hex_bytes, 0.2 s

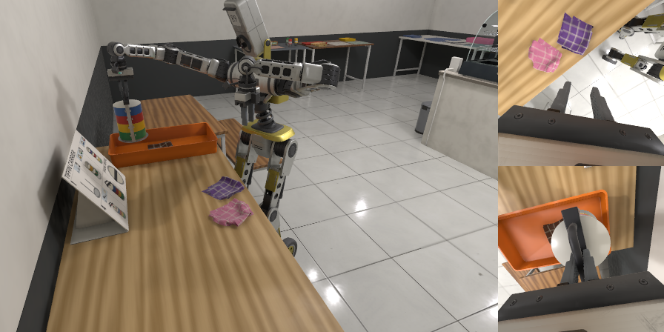R -606 425 1524, 0 100 0, -94 1 -35, 11. L -6 433 1174, 1 100 1, 51 -1 86, 38. Base. Camera 760, 0 48 88, 100 0 0

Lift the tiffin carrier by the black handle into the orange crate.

7368BD83A7FC80F815FFF800800800800800800A84800800800
